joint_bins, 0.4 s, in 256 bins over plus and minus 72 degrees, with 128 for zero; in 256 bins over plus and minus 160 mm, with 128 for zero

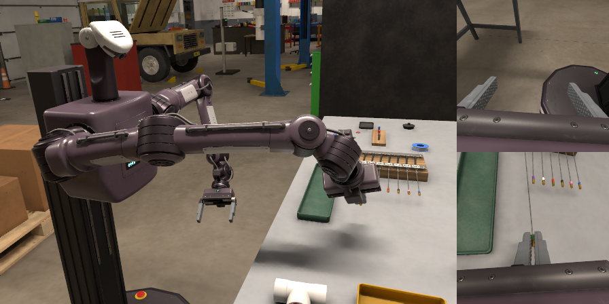R joints 105 6 -123 30 -33 59 -124, 750 -25 925, 20 66 -73, 96 1 28, 5. L joints -27 100 -40 118 5 38 -155, 264 230 654, 15 -87 -47, -99 -12 -10, 110. Torso joints 544. Camera 755 -873 1343, -34 88 -34, 94 34 -5

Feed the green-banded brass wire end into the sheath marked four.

125 132 133 132 129 124 127 1 128 128 128 128 128 128 128 255 128
